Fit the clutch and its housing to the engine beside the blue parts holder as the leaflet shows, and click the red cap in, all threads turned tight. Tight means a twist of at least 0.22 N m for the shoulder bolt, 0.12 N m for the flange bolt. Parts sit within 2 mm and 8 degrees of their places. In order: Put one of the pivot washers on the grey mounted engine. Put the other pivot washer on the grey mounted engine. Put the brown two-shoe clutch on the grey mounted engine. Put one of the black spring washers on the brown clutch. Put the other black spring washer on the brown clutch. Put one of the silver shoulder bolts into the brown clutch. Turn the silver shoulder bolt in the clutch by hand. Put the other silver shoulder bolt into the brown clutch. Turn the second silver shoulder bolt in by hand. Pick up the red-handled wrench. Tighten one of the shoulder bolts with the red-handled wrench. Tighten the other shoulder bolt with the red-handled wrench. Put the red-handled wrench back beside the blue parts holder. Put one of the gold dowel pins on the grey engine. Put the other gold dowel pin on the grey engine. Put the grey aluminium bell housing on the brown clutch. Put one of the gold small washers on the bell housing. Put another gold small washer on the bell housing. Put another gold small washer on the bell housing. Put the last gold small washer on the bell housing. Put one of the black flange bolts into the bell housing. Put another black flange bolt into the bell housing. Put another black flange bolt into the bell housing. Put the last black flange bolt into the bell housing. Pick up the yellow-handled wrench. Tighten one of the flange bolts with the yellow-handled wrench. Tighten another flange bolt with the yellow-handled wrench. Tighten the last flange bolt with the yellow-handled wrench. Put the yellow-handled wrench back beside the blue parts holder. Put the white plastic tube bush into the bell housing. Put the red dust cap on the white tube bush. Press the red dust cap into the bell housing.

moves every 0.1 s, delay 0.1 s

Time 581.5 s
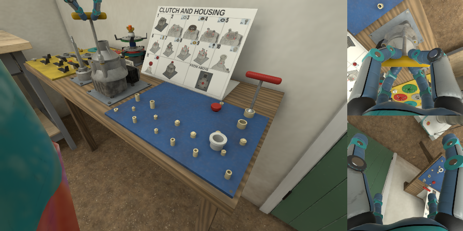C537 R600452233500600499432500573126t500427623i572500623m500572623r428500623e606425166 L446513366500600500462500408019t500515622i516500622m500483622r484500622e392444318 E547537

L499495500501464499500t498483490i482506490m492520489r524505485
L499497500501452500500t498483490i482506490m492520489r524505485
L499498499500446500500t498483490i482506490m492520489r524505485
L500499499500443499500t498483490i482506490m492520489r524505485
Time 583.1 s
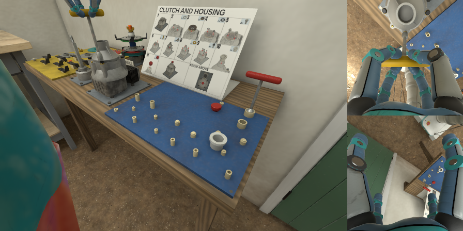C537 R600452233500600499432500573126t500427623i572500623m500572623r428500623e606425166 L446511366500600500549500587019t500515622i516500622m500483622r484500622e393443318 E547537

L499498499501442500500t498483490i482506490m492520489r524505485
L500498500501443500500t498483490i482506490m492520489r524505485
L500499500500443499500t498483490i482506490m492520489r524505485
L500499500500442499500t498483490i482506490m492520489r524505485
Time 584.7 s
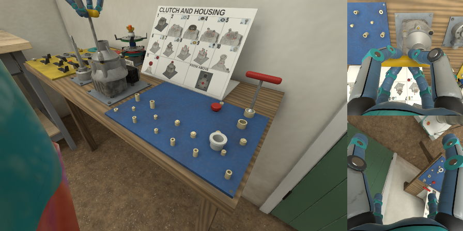C537 R600452233500600499432500573126t500427623i572500623m500572623r428500623e606425166 L445511366500600500401500487019t500515622i516500622m500483622r484500622e393442317 E547537

L499501499t498483490i482506490m492520489r524505485
L499502499t498483490i482506490m492520489r524505485
L500503499t498483490i482506490m492520489r524505485
L500503500t498483490i482506490m492520489r524505485
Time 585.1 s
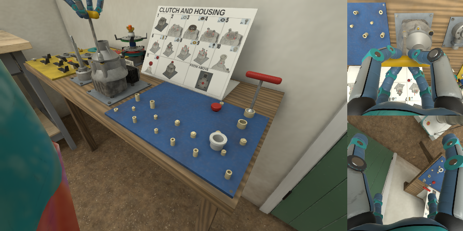C537 R600452233500600499432500573126t500427623i572500623m500572623r428500623e606425166 L445512366500600500401500487019t500515622i516500622m500483622r484500622e393442317 E547537

L500501500t498483490i482506490m492520489r524505485
Lt498483490i482506490m492520489r524505485
Lt498483490i482506490m492520489r524505485
Lt498483490i482506490m492520489r524505485
L500500499500502500500t498483490i482506490m492520489r524505485
L500500499500511500500t498483490i482506490m492520489r524505485
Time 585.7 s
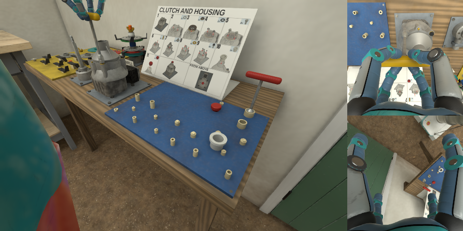C537 R600452233500600499432500573126t500427623i572500623m500572623r428500623e606425166 L445513366500600500401500487018t500515622i516500622m500483622r484500622e393442318 E547537

L499499500500523500500t498483490i482506490m492520489r524505485
L499499500500537500500t498483490i482506490m492520489r524505485
L500500500499548500500t498483490i482506490m492520489r524505485
L501500499499553501500t498483490i482506490m492520489r524505485
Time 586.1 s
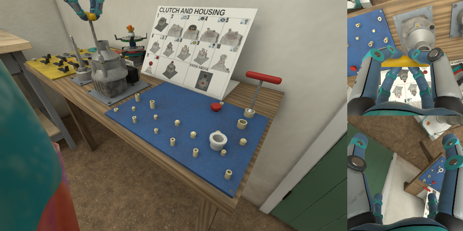C537 R600452233500600499432500573126t500427623i572500623m500572623r428500623e606425166 L445513366500600500402500520019t500515622i516500622m500483622r484500622e393442318 E547537

L500500499500555501500t498483490i482506490m492520489r524505485
L500500500500556500500t498483490i482506490m492520489r524505485
L500500500499555500500t498483490i482506490m492520489r524505485
L500500499499555501500t498483490i482506490m492520489r524505485
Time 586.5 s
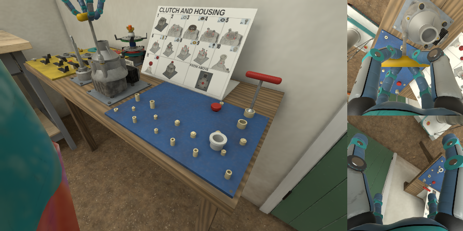C537 R600452233500600499432500573126t500427623i572500623m500572623r428500623e606425166 L446513366500600500446500584018t500515622i516500622m500483622r484500622e393442318 E547537

L500500499500556501500t498483490i482506490m492520489r524505485
L500500500499556500500t498483490i482506490m492520489r524505485e498504501
L499500500499555500500t498483490i482506490m492520489r524505485
L499500500499555501500t498483490i482506490m492520489r524505485
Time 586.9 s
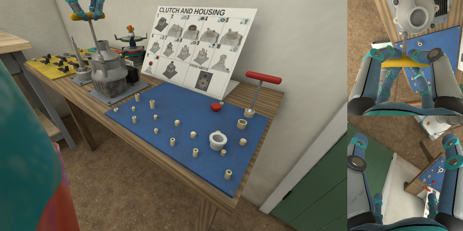C537 R600452233500600499432500573126t500427623i572500623m500572623r428500623e606425166 L446513366500600500524500597018t500515622i516500622m500483622r484500622e393443318 E547537

L499500499500555501500t498483490i482506490m492520489r524505485
L499500499500556500500t498483490i482506490m492520489r524505485
L499500499499556500500t498483490i482506490m492520489r524505485
L499500499499555501500t498483490i482506490m492520489r524505485
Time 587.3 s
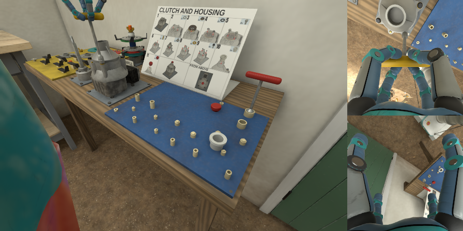C537 R600452233500600499432500573126t500427623i572500623m500572623r428500623e606425166 L446513366500600500588500548018t500515622i516500622m500483622r484500622e393443318 E547537

L499500500500555501500t498483490i482506490m492520489r524505485
L499500500500556501500t498483490i482506490m492520489r524505485
L499500500499556501500t498483490i482506490m492520489r524505485
L499500500499555501500t498483490i482506490m492520489r524505485
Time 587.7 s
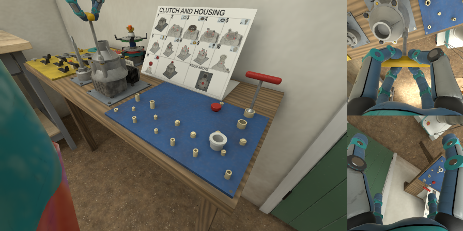C537 R600452233500600499432500573126t500427623i572500623m500572623r428500623e606425166 L446513366500600500595500469018t500515622i516500622m500483622r484500622e393443318 E547537

L500500500499555501500t498483490i482506490m492520489r524505485
L500500499500556500500t498483490i482506490m492520489r524505485e498504500
L499500500500556500500t498483490i482506490m492520489r524505485
L499500500500555501500t498483490i482506490m492520489r524505485
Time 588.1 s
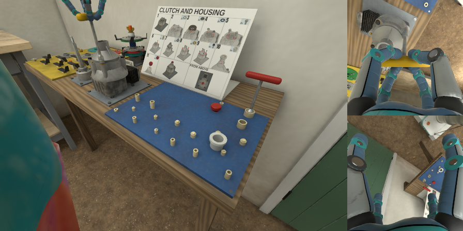C537 R600452233500600499432500573126t500427623i572500623m500572623r428500623e606425166 L446513366500600500542500409018t500515622i516500622m500483622r484500622e392444318 E547537

L499500500499552501500t498483490i482506490m492520489r524505485
L500500500499543501500t498483490i482506490m492520489r524505485
L500500500500530500500t498483490i482506490m492520489r524505485
Lt498483490i482506490m492520489r524505485
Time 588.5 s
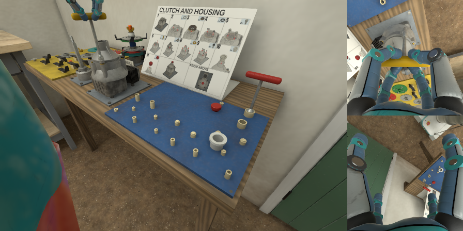C537 R600452233500600499432500573126t500427623i572500623m500572623r428500623e606425166 L446513366500600500470500405018t500515622i516500622m500483622r484500622e392444318 E547537

L500500499500500500500t498483490i482506490m492520489r524505485
L500497500500495500500t498483490i482506490m492520489r524505485
L500495500500492500500t498483490i482506490m492520489r524505485
L500494500500479500500t498483490i482506490m492520489r524505485
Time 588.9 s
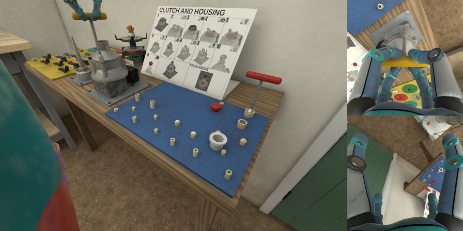C537 R600452233500600499432500573126t500427623i572500623m500572623r428500623e606425166 L446513366500600500462500408019t500515622i516500622m500483622r484500622e392444318 E547537

L499495499501464500500t498483490i482506490m492520489r524505485
L499497499501452499500t498483490i482506490m492520489r524505485
L500498500501446499500t498483490i482506490m492520489r524505485
L500499500500443499500t498483490i482506490m492520489r524505485
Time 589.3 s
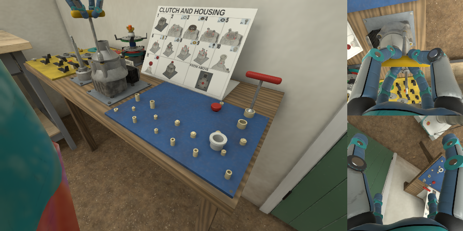C537 R600452233500600499432500573126t500427623i572500623m500572623r428500623e606425166 L446512366500600500508500400019t500515622i516500622m500483622r484500622e392444318 E547537

L500499500500443499500t498483490i482506490m492520489r524505485
L499498500501443500500t498483490i482506490m492520489r524505485
L499498499501442500500t498483490i482506490m492520489r524505485e499502500
L499498499501442499500t498483490i482506490m492520489r524505485
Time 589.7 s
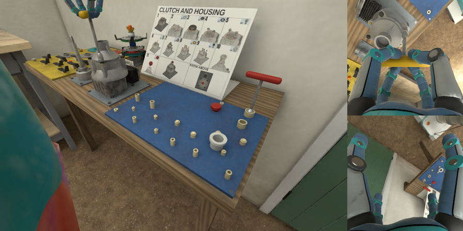C537 R600452233500600499432500573126t500427623i572500623m500572623r428500623e606425166 L446512366500600500580500440019t500515622i516500622m500483622r484500622e393443318 E547537

L500498499501443499500t498483490i482506490m492520489r524505485
L499498500500443499500t498483490i482506490m492520489r524505485
L500499500500443499500t498483490i482506490m492520489r524505485
L500499500501442500500t498483490i482506490m492520489r524505485
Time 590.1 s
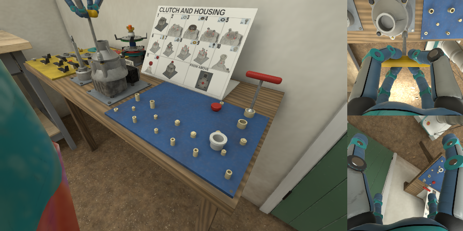C537 R600451233500600499432500573126t500427623i572500623m500572623r428500623e606425166 L446511366500600500598500520019t500515622i516500622m500483622r484500622e393443318 E547537

L499498499501442500500t498483490i482506490m492520489r524505485
L499498499501442499500t498483490i482506490m492520489r524505485
L499498499501443499500t498483490i482506490m492520489r524505485
L500499499500443500500t498483490i482506490m492520489r524505485e499502501
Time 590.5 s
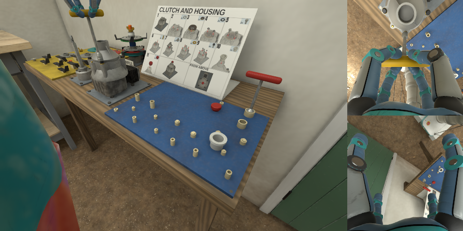C537 R600452233500600499432500573126t500427623i572500623m500572623r428500623e606425166 L445511366500600500549500587019t500515622i516500622m500483622r484500622e393442317 E547537

L500499500500443500500t498483490i482506490m492520489r524505485
L500499500501442499500t498483490i482506490m492520489r524505485
L499499499501442499500t498483490i482506490m492520489r524505485
L499498499500443499500t498483490i482506490m492520489r524505485
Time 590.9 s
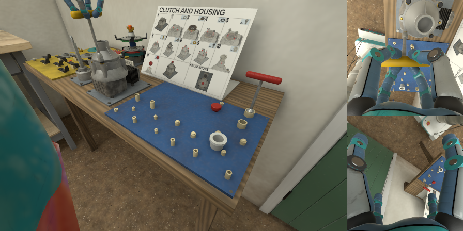C537 R600452233500600499432501573126t500427623i572500623m500572623r428500623e606425166 L446512366500600500467500594019t500515622i516500622m500483622r484500622e393442317 E547537

L499498500500443499500t498483490i482506490m492520489r524505485
L500498500501442500500t498483490i482506490m492520489r524505485
L500498499501444500500t498483490i482506490m492520489r524505485
L500499499500455499500t498483490i482506490m492520489r524505485e499502500
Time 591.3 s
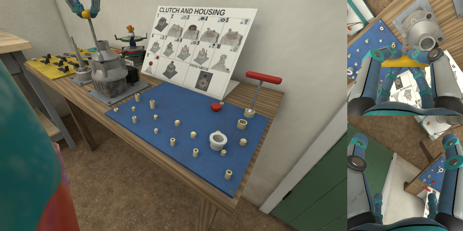C537 R600452233500600499432501573126t500427623i572500623m500572623r428500623e606425166 L445512366500600500407500537019t500515622i516500622m500483622r484500622e393441317 E547537

L499499499500467499500t498483490i482506490m492520489r524505485
L500498500500482500500t498483490i482506490m492520489r524505485
Lt498483490i482506490m492520489r524505485
L500499499500499500500t498483490i482506490m492520489r524505485
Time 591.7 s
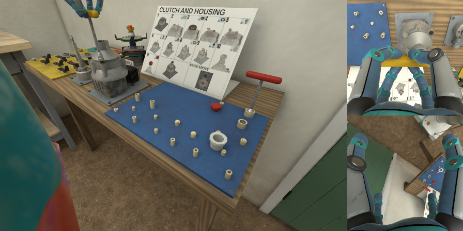C537 R600451233500600499432501573126t500427623i572500623m500572623r428500623e606425166 L445511366500600500401500488019t500515622i516500622m500483622r484500622e393442317 E547537

L499499499t498483490i482506490m492520489r524505485
Lt498483490i482506490m492520489r524505485
Lt498483490i482506490m492520489r524505485
Lt498483490i482506490m492520489r524505485
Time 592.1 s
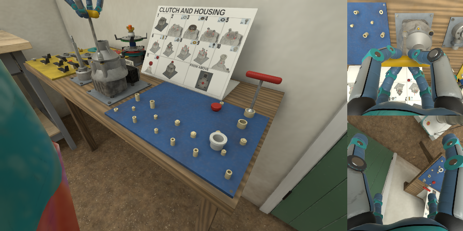C537 R600452233500600499432500573126t500427623i572500623m500572623r428500623e606425166 L445511366500600500401500487019t500515622i516500622m500483622r484500622e393442317 E547537

L499500500t498483490i482506490m492520489r524505485
L499502500t498483490i482506490m492520489r524505485
L500503500t498483490i482506490m492520489r524505485
L500503499t498483490i482506490m492520489r524505485
Lt498483490i482506490m492520489r524505485
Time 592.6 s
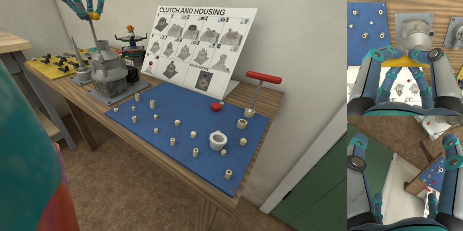C537 R600452233500600499432500573126t500427623i572500623m500572623r428500623e606425166 L445513366500600500401500487019t500515622i516500622m500483622r484500622e393442317 E547537

L499500499t498483490i482506490m492520489r524505485
Lt498483490i482506490m492520489r524505485
Lt498483490i482506490m492520489r524505485
L500500500500502500500t498483490i482506490m492520489r524505485
L500500500500511500500t498483490i482506490m492520489r524505485
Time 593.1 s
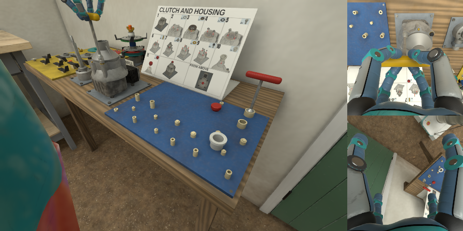C537 R600452233500600499432500573126t500427623i572500623m500572623r428500623e606425166 L445513366500600500401500487019t500515622i516500622m500483622r484500622e393442317 E547537

L500499500500523500500t498483490i482506490m492520489r524505485
L500499499500537500500t498483490i482506490m492520489r524505485
L500500499499548501500t498483490i482506490m492520489r524505485
L500500499499553501500t498483490i482506490m492520489r524505485
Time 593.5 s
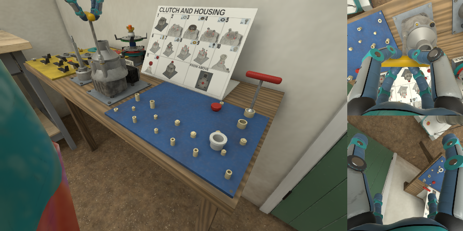C537 R600452233500600499432500573126t500427623i572500623m500572623r428500623e606425166 L445513366500600500404500528019t500515622i516500622m500483622r484500622e393442317 E547537

L500500500500555500500t498483490i482506490m492520489r524505485
L500500500500556500500t498483490i482506490m492520488r524505485
L500500499499556501500t498483490i482506490m492520489r524505485
L500500499499555501500t498483490i482506490m492520489r524505485
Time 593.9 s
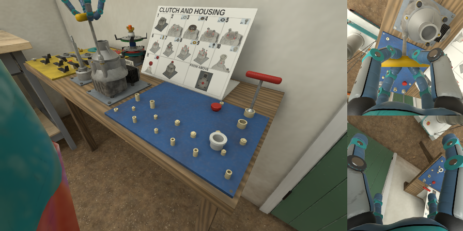C537 R600452233500600499432500573126t500427623i572500623m500572623r428500623e606425166 L446513366500600500455500589018t500515622i516500622m500483622r484500622e393442318 E547537

L500500500499555500500t498483490i482506490m492520489r524505485
L499500500500556500500t498483490i482506490m492520488r524505485
L499500500500556501500t498483490i482506490m492520488r524505485e498504501
L499500499500555501500t498483490i482506490m492520489r524505485
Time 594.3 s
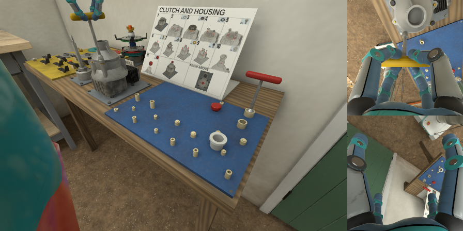C537 R600452233500600499432500573126t500427623i572500623m500572623r428500623e606425166 L445513366500600500534500594018t500515622i516500622m500483622r484500622e393442318 E547537

L500500499499555500500t498483490i482506490m492520489r524505485
L499500499499556501500t498483490i482506490m492520489r524505485
L499500500499556501500t498483490i482506490m492520489r524505485
L499500500499555501500t498483490i482506490m492520489r524505485
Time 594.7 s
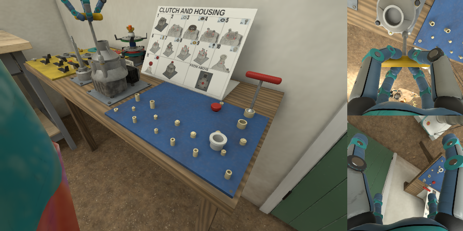C537 R600452233500600499432500573126t500427623i572500623m500572623r428500623e606425166 L446513366500600500592500539018t500515622i516500622m500483622r484500622e393443318 E547537

L499500500499555501500t498483490i482506490m492520489r524505485
L499500499500556500500t498483490i482506490m492520489r524505485
L499500499500556500500t498483490i482506490m492520489r524505485
L499500500499555501500t498483490i482506490m492520489r524505485
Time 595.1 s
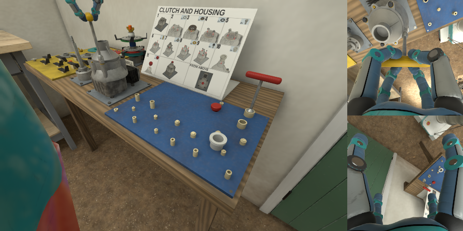C537 R600452233500600499432500573126t500427623i572500623m500572623r428500623e606425166 L446513366500600500591500459018t500515622i516500622m500483622r484500622e393443318 E547537

L500500500499555501500t498483490i482506490m492520489r524505485
L500500500499555501500t498483490i482506490m492520489r524505485
L499500500500555501500t498483490i482506490m492520489r524505485
L499500500500555500500t498483490i482506490m492520489r524505485e498504500
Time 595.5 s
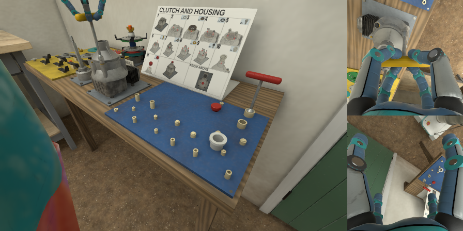C537 R600452233500600499432500573126t500427623i572500623m500572623r428500623e606425166 L446513366500600500533500406018t500515622i516500622m500483622r484500622e393443318 E547537

L499500500499553500500t498483490i482506490m492520489r524505485
L500500500499543501500t498483490i482506490m492520489r524505485
L500500500500531501500t498483490i482506490m492520489r524505485
L500500500500514500500t498483490i482506490m492520489r524505485
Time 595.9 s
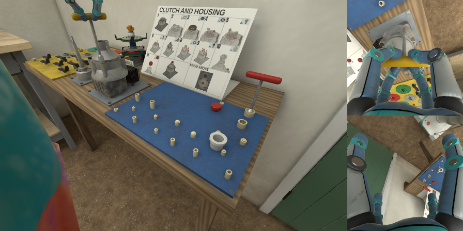C537 R600452233500600499432500573126t500427623i572500623m500572623r428500623e606425166 L446513366500600500465500406018t500515622i516500622m500483622r484500622e392444318 E547537

L500500499500500500500t498483490i482506490m492520489r524505485
L500497500500494500500t498483490i482506490m492520489r524505485
L500495500500492500500t498483490i482506490m492520489r524505485
L500494500501479499500t498483490i482506490m492520489r524505485
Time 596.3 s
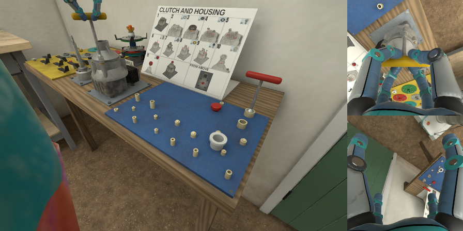C537 R600452233500600499432500573126t500427623i572500623m500572623r428500623e606425166 L446513366499600500463500407018t500515622i516500622m500483622r484500622e392444318 E547537

L499495499501464499500t498483490i482506490m492520489r524505485
L499497499501452499500t498483490i482506490m492520489r524505485
L500498500501446500500t498483490i482506490m492520489r524505485
L500499500500443500500t498483490i482506490m492520489r524505485
